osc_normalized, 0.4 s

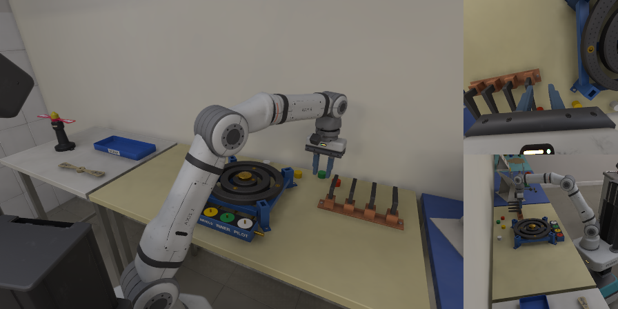R 463 -426 129, -1 1 -100, 43 90 1, 31. Base. Camera -313 -282 560, 88 17 -43, 17 -98 -4

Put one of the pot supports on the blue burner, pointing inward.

[-0.027, -0.202, -0.104, 0.000, 0.000, 0.153, 0.44, 0.000, 0.000, 0.000]
